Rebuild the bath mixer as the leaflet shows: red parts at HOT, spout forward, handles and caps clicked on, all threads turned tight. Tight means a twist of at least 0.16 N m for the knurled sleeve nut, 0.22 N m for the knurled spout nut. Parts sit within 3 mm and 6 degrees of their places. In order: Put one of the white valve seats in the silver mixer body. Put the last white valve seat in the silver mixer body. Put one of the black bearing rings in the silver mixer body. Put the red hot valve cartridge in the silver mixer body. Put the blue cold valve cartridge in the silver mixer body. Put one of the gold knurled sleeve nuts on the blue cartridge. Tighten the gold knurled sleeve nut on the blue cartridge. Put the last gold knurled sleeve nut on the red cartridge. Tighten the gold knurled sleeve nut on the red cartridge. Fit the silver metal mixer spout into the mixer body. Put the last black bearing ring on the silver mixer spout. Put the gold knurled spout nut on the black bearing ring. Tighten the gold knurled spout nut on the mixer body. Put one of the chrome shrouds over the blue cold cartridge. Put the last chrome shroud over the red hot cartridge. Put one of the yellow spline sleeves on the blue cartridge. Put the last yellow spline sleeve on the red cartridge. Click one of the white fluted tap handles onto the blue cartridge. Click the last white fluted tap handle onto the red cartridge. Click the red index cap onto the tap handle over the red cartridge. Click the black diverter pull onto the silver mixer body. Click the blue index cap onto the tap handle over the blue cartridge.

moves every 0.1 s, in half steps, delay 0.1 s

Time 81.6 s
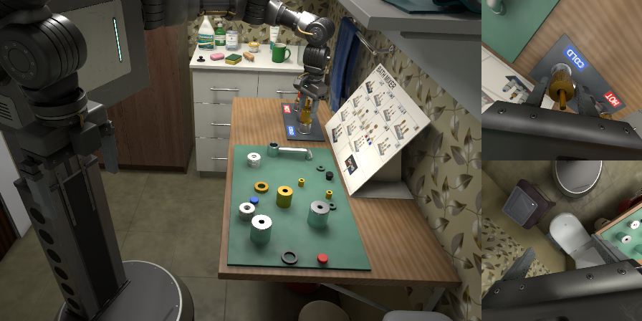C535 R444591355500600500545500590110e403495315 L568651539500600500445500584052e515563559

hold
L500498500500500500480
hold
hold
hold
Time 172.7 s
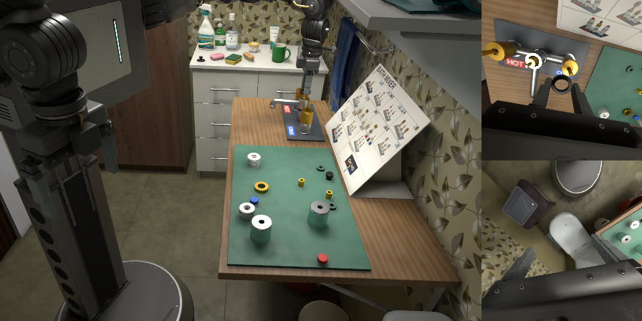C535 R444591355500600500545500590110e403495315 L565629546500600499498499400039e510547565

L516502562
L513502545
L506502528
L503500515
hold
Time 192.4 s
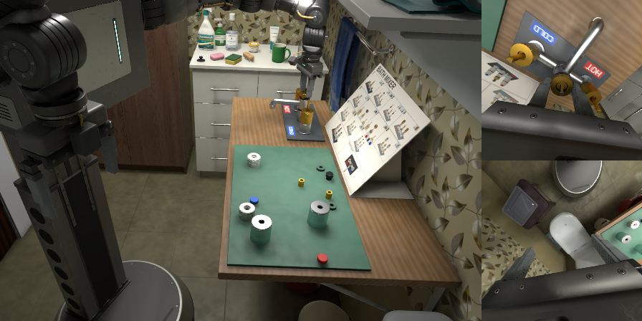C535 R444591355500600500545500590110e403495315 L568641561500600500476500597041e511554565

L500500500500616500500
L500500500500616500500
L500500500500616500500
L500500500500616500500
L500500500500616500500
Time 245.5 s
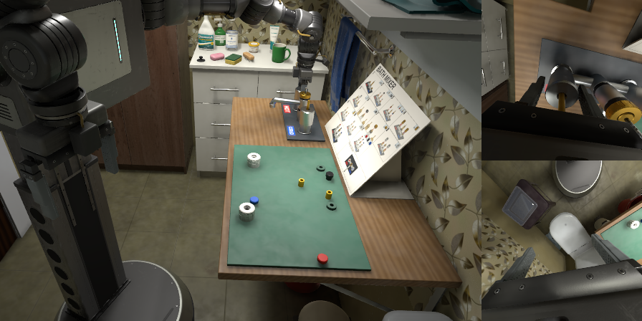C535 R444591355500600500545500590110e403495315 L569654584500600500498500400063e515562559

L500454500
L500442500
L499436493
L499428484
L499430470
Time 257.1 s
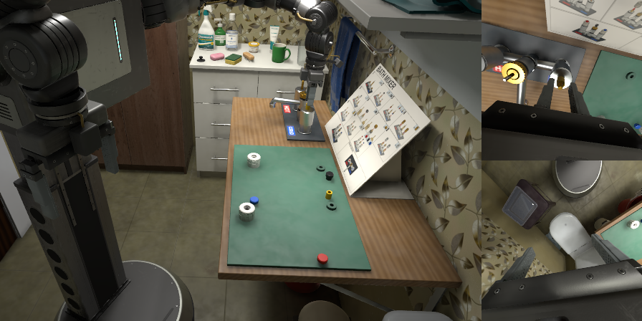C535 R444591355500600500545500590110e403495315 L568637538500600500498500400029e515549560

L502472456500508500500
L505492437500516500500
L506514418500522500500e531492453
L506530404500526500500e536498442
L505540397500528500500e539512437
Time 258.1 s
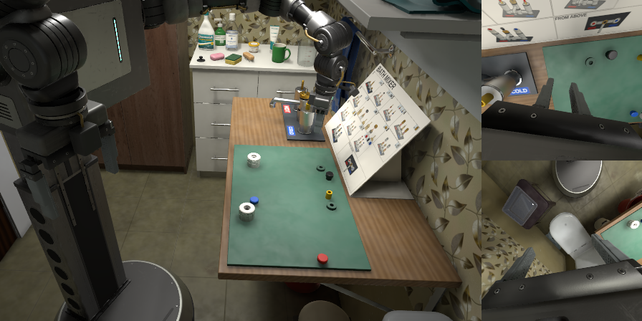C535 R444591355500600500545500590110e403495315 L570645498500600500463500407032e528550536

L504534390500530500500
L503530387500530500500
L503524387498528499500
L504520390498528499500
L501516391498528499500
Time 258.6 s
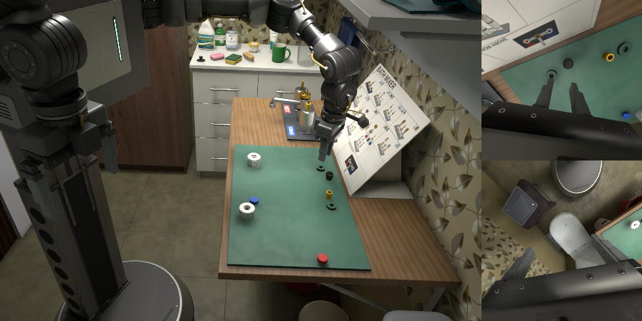C535 R444591355500600500545500590110e404495315 L571653470500600500441500419032e533555512

L501512400500526500500
L500508411501524498500
L500508428501518498500
L498508445498514499500
L498508465498510499500
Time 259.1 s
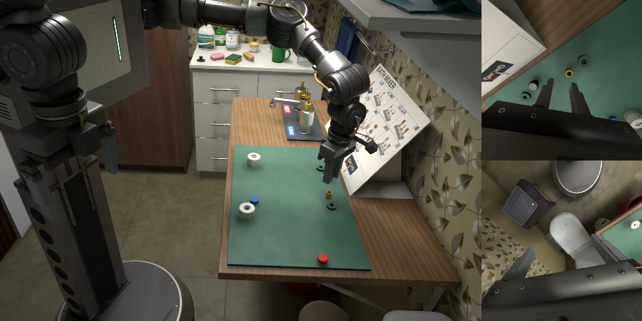C535 R444591355500600500545500590110e404495315 L572656448500600500426500433032e533558489

L498504481
L499502493500502500500
hold
hold
L500500500
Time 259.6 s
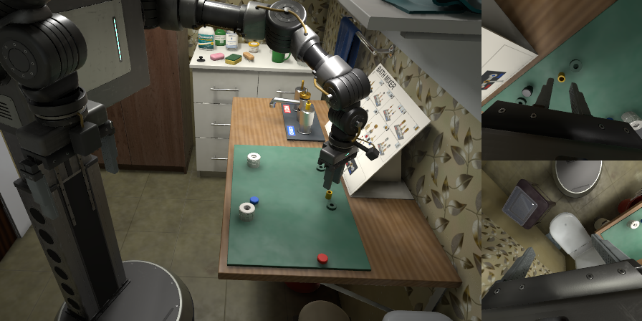C535 R444591355500600500545500590110e403495315 L571657445500600500424500436032e532560484

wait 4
L500514500
L500530500
L499542502
L502542501
L500534500
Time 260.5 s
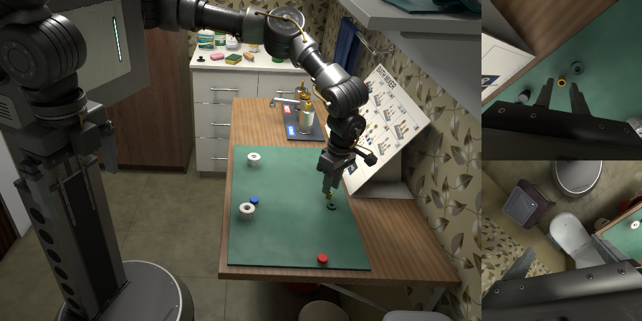C535 R444591355500600500545500590110e403495315 L571663445500600500424500435032e531563482

L500522500
hold
L500504500
hold
L500500500500500500477
hold
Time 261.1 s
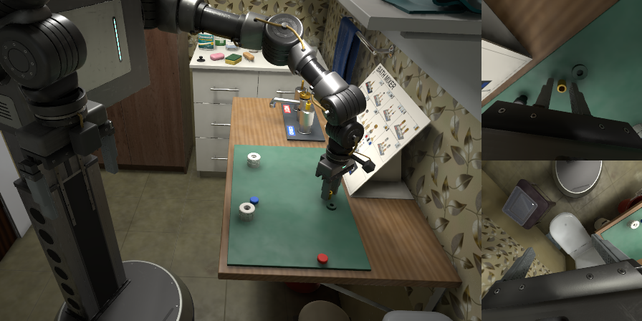C535 R444591355500600500545500590110e403495315 L571667445500600500424500435032e530567481

hold
hold
hold
hold
L499492502
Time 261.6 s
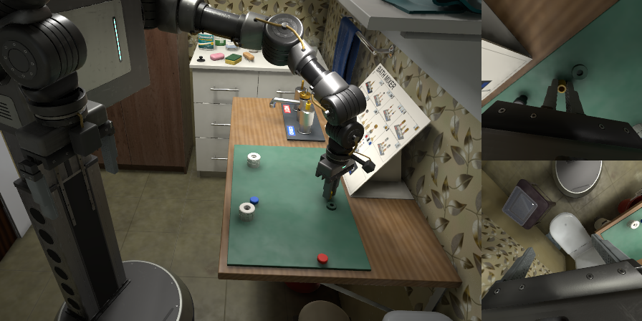C535 R444591355500600500545500590110e403495315 L571667445500600500424500435016e530567481

L500478504
L498464517
L495456536
L491452558500496500500
L486454580500490500500
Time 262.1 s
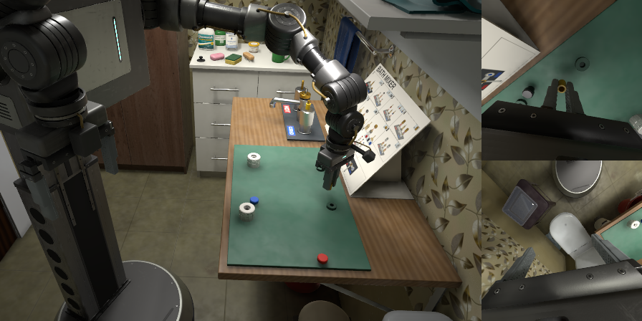C535 R444591355500600500545500590110e403495315 L571660449500600500424500435016e532562487

L483460599499484502500
L482464607499482502500e501464617
L480470611501480503500e495468612
L478472610502480501500
L478474610500480500500
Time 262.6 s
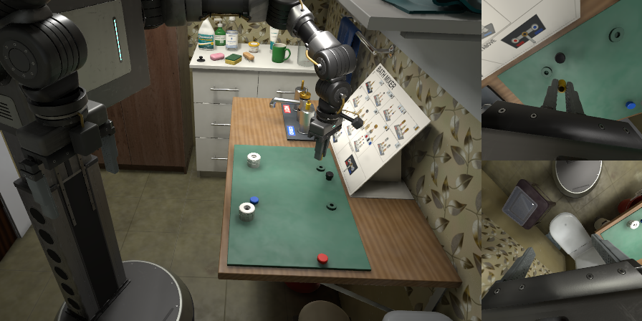C535 R444591355500600500545500590110e403495315 L567650474500600500434500425016e533553514

L479476613500480500500
L481476613499478502500
L483476613501478503500
L484476611502478501500
L486478612502480501500
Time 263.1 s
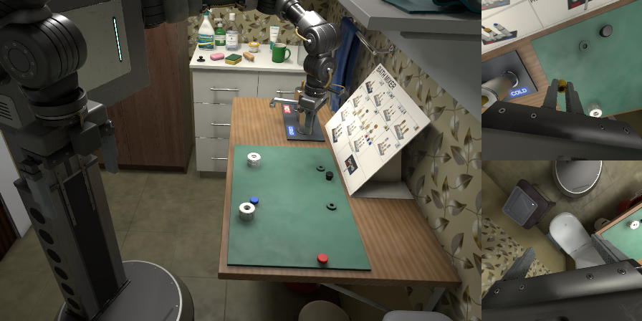C535 R444591355500600500545500590110e403495315 L562644502500600500448500414016e526549540

L488478613500480500500
L490478614500480500500
L491476614500480500500
L494476614502478501500e450492562
L499476614502478501500
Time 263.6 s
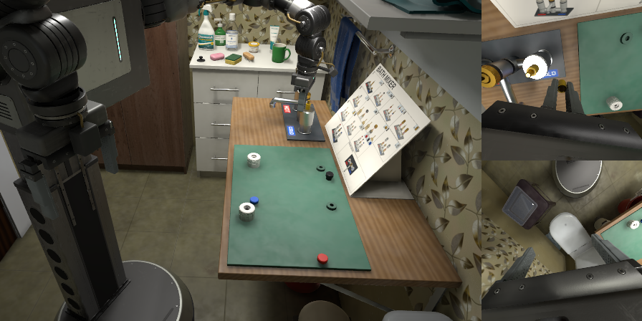C535 R444591355500600500545500590110e403495315 L559639529500600499464499407016e514548561

L503478614500480500500
L507478614500480500500
L511480615503478499500
L514482610503480499500
L518482610502480501500
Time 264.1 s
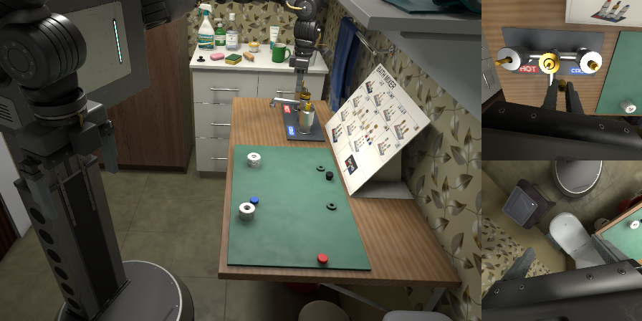C535 R444591355500600500545500590110e403495315 L560633558500600500482500402016e504549571

L520484602500482500500
L518486588503484499500
L513490572503486499500
L508494555503490499500
L503498538502494501500
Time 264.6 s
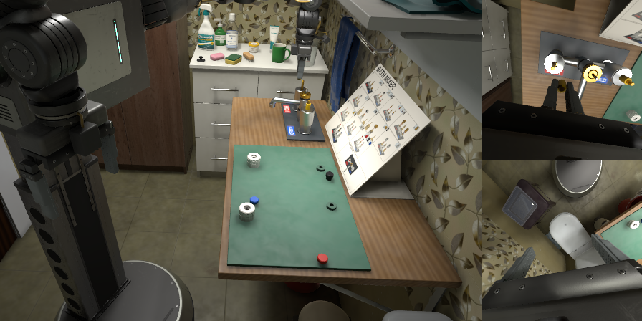C535 R444591355500600500545500590110e403495315 L564630580500600499496499400016e505549570

L501500521502496501500
hold
L501498503
hold
hold
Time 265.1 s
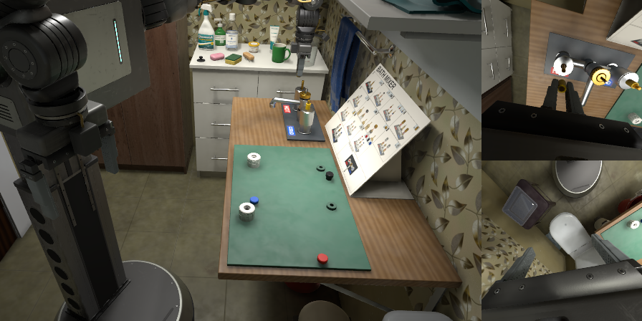C535 R444591355500600500545500590110e403495315 L564630584500600500498500400016e507549568

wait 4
L507500499
L516502499
L523506498
L522510500
L516514499
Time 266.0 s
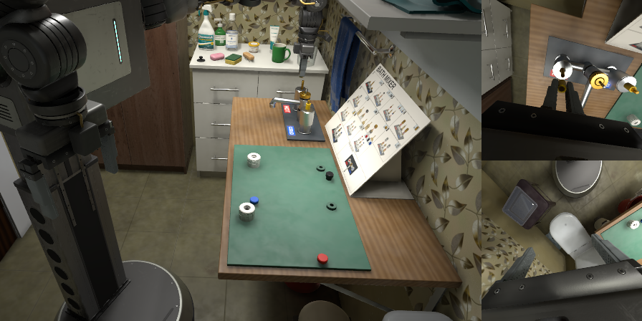C535 R444591355500600500545500590110e403495315 L567631584499600500498500400016e511549565

L509518500
L502518501
L500514500
L500508500
hold
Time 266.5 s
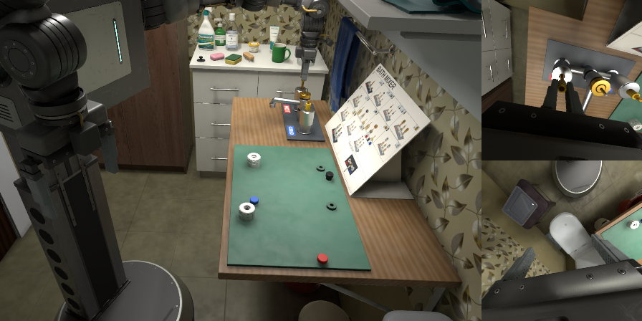C535 R444591355500600500545500590110e403495315 L569635584500600500498500400016e514552561

hold
hold
hold
L498510499
L498520499
L500528500
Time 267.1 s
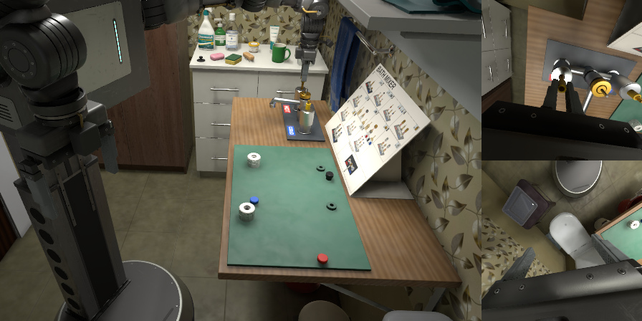C535 R444591355500600500545500590110e403495315 L569636584499600500498500400016e514552561

L500532500
L500528500
L500522500e499500502
Le499496502
hold
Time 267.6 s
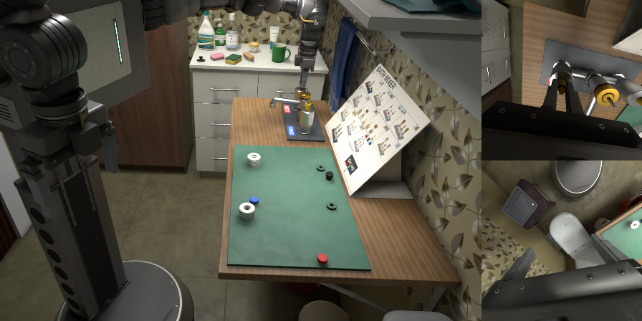C535 R444591355500600500545500590110e403495315 L569643584499600500498500400016e514555561

hold
hold
hold
L500502500500500500513
hold
L498500499
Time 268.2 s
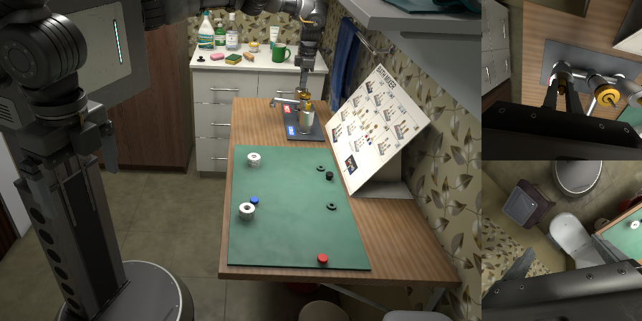C535 R444591355500600500545500590110e403496315 L569643584500600500498500400020e514555561

hold
L500490500
L500474500
L499462497
L496456494
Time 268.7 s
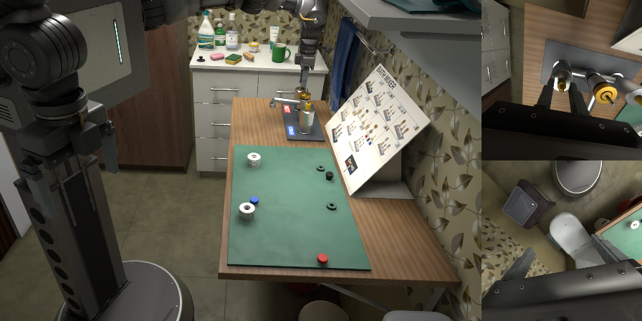C535 R444591355500600500545500590110e403496315 L569640584500600500498500400029e514554561

L491460482
L483468467
L471482447
L463496427
L455510412
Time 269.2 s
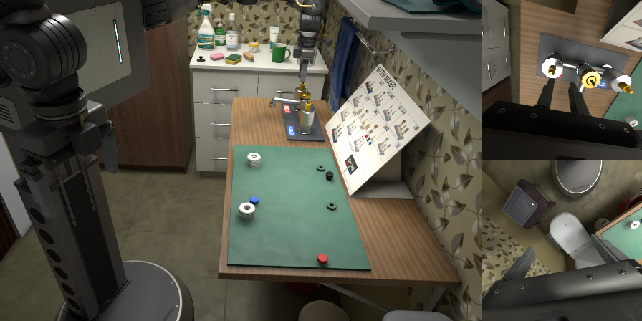C535 R444591355500600500545500590110e403496315 L565632576500600500498500400029e508549567

L451520401
L450526394
L452530391
L453532389
L455534390e517500488
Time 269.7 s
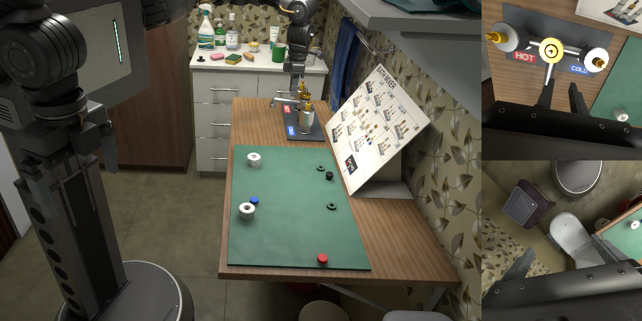C535 R444591355500600500545500590110e403496315 L554638551500600501498501400029e501551574

L455532390497500501527e524498479
L456532388e533496470
L457532386e540502460
L459530387e548500450
L460526388
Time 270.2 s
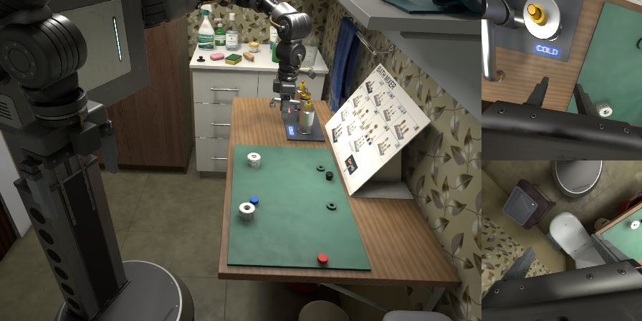C535 R444591355500600500545500590110e404495315 L543645524500600500498500400056e508551568

L461524386
L462524384
L462520384
Re499500502 L464518385e553508404
L464516385e552506398
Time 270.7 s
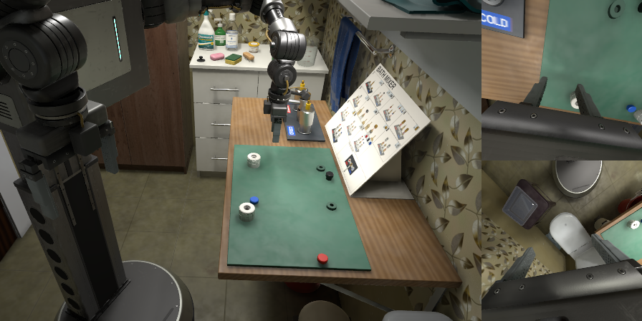C535 R444591355500600500545500590110e404495315 L534651496500600500498500400056e521553550

L465514384e547506389
L465512384
L467510384
L468508385
L467506384
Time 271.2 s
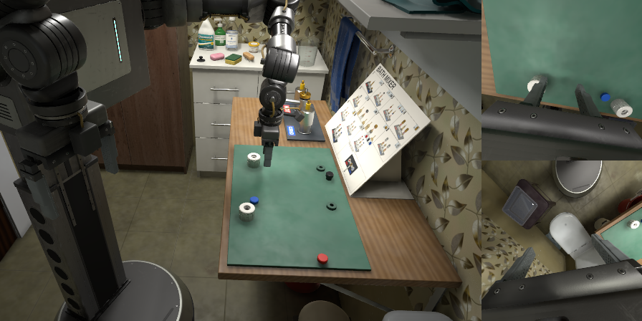C535 R444591355500600500545500590110e403495315 L526654467500600500498500400056e532555523

L467504384
L464504385e501506379
L464502385
L466502395
L467502407
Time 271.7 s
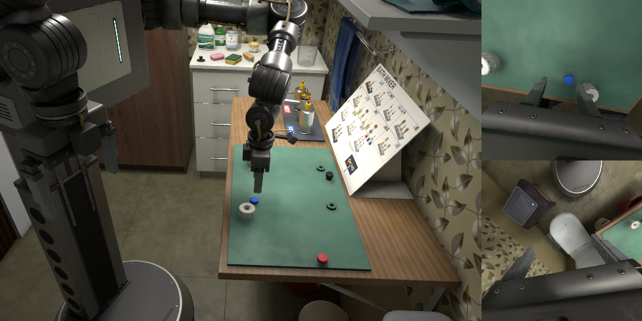C535 R444591355500600500545500590110e403495315 L518656439500600500498500400056e533558493

L472504427
L476504445
L484504465
L490502479
L496500491
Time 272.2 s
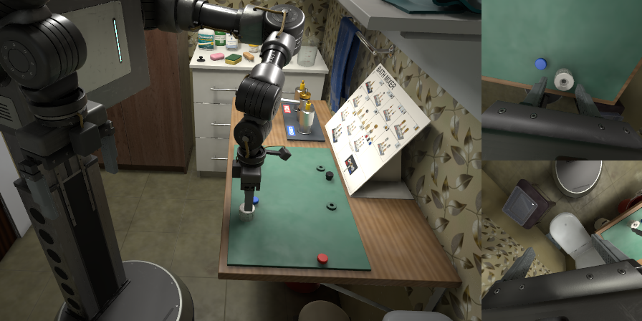C535 R444591355500600500545500590110e403495315 L512656424500600500498500400056e530560476

hold
hold
L500500500
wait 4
L500514500
L500530500
L500542500
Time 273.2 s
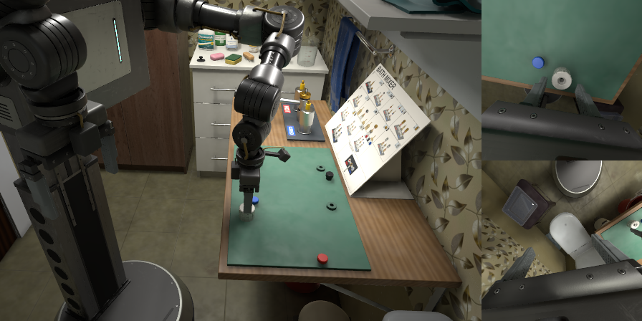C535 R444591355500600500545500590110e403495315 L511657423500600500498500400056e529561474

L500542500
L500532500
L500522500
L500510500
hold
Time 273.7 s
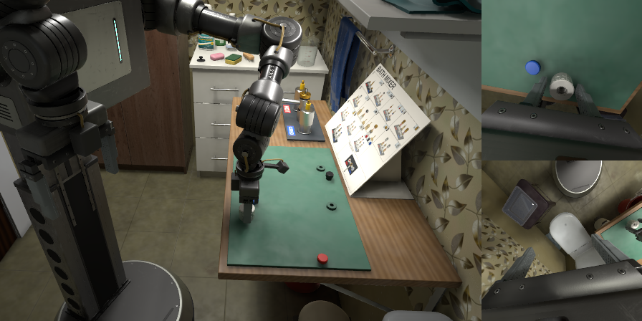C535 R444591355500600500545500590110e403495315 L512666423500600500498500400056e528568473

hold
L500500500500500500476
hold
hold
hold
hold
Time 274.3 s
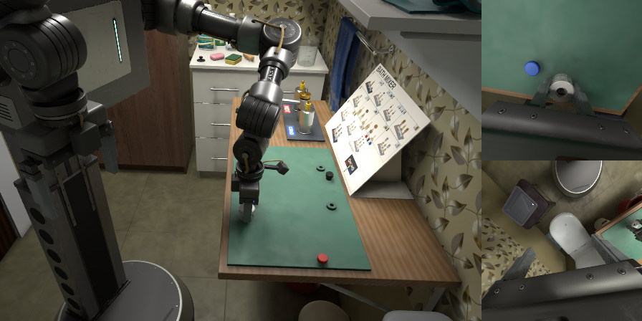C535 R444591355500600500545500590110e403495315 L512666423500600500498500400041e528568473

hold
L499498502
L501486503
L504472509
L511462523e511466523
L519460543e515464541
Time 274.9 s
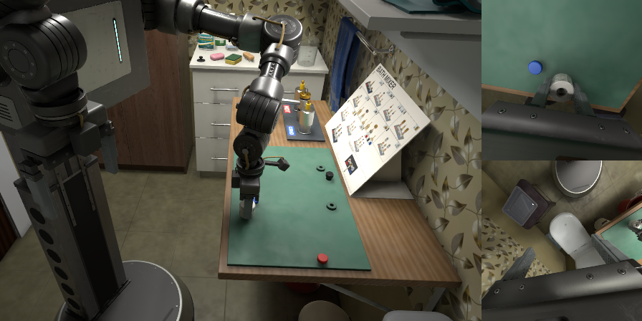C535 R444591355500600500545500590110e403495315 L512663424500600500498500400041e529566474

L529466566e519466564
L538476584
L544482599
L546482604
L545484606
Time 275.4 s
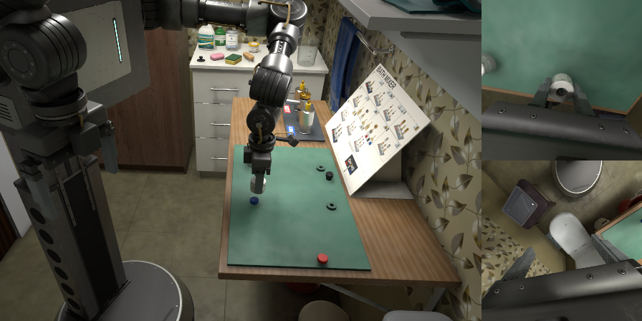C535 R444591355500600500545500590110e403495315 L520656443500600500498500400041e533559492

L546484604
L546482604e492476608
L546480604e487474605
L547478602e481474600
L545476601
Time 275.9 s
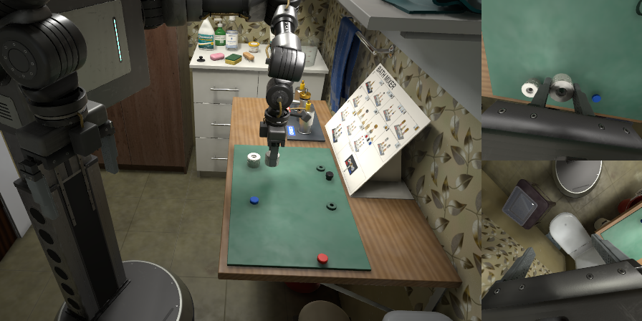C535 R444591355500600500545500590110e403495315 L532652469500600500498500400041e532554519

L545472601
L545470601
L545468601
L543468600
L545466601
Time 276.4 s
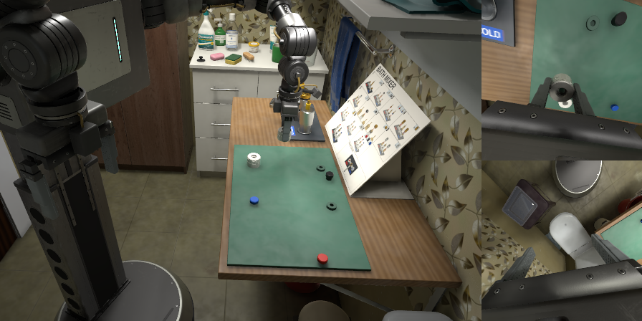C535 R444591355500600500545500590110e403495315 L543645494500600500498500400041e525549543

L544464599
L544460599e463482555
L544460599e466480545
L543460596
L541464592
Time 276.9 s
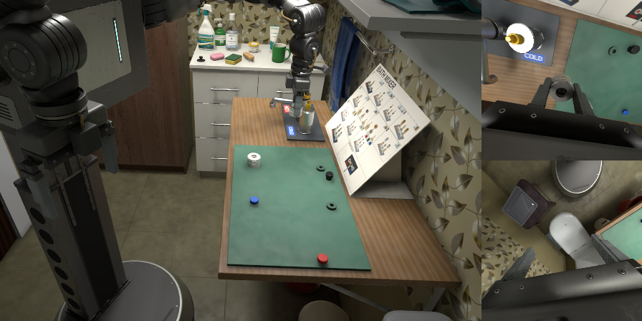C535 R444591355500600500545500590110e403495315 L554636518500600499498499400041e515546558

L536470583
L531478572
L525486557
L519492541
L512498524
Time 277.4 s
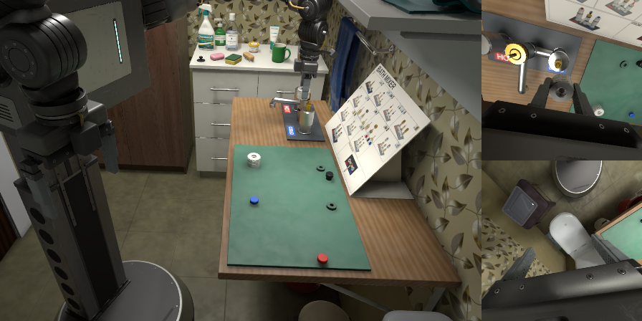C535 R444591355500600500545500590110e403495315 L561630536500600499498499400041e510545564

L505500512
L503500504
hold
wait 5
L511502501
L522504500
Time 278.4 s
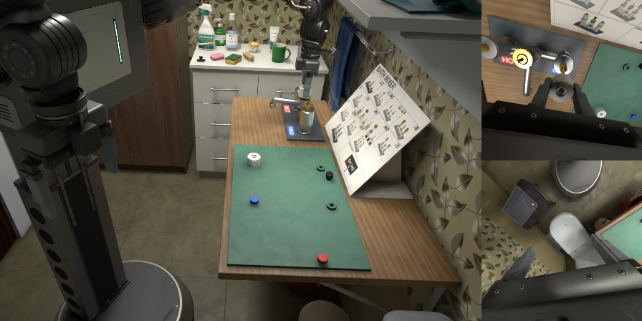C535 R444591355500600500545500590110e403495315 L563630539500600500498500400041e510545564

L525510499
L521516499
L512526499
L504532500
L500530500
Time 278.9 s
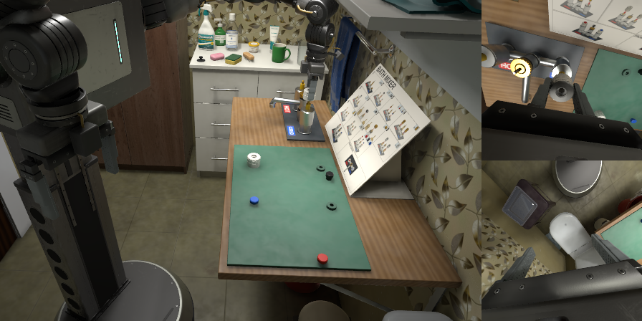C535 R444591355500600500545500590110e403495315 L568633539500600500498500400041e514546560

L500522500
L500512500
hold
L500508500500500500500
hold
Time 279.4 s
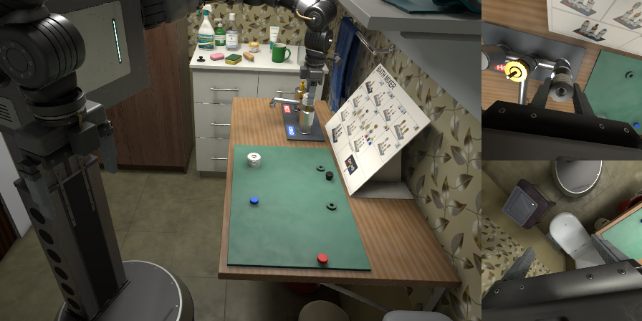C535 R444591355500600500545500590110e403495315 L567637539500600500498500400041e514548560

hold
hold
L499502502
L499498502
L499496502
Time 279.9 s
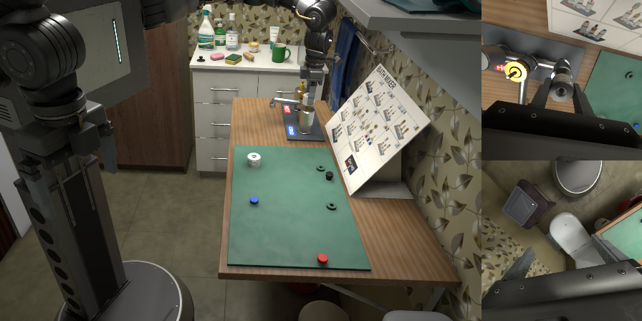C535 R444591355500600500545500590110e403495315 L568637539501600500498500400041e514548560

hold
L500498500
L500500500
L500506500
L500508500
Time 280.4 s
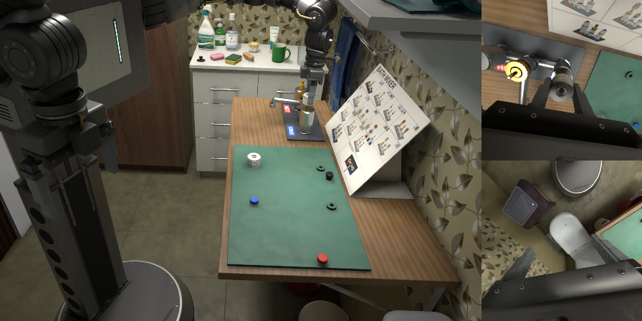C535 R444591355500600500545500590110e403495315 L568637539500600500498500400041e514547560

hold
L497508501
hold
hold
hold
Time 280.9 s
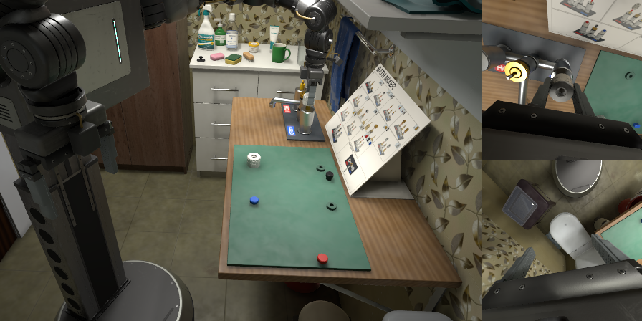C535 R444591355500600500545500590110e403495315 L568637539501600500498500400041e514548560

L499502502
L499498502
L500496500
hold
L500498500
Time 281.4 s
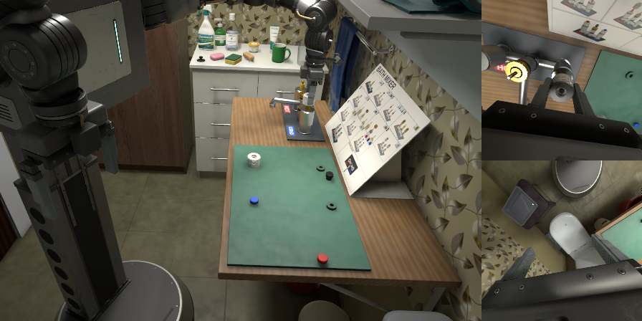C535 R444591355500600500545500590110e403495315 L568637539500600500498500400041e514548560

L500502500
L500506500
L500508500
L500506500
hold
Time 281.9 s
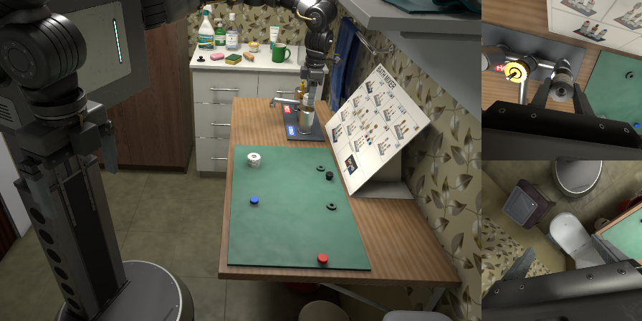C535 R444591355500600500545500590110e403495315 L568638539500600500498500400041e514548560

hold
hold
L498504499
L500512500
L500518500
L500518500e503500499
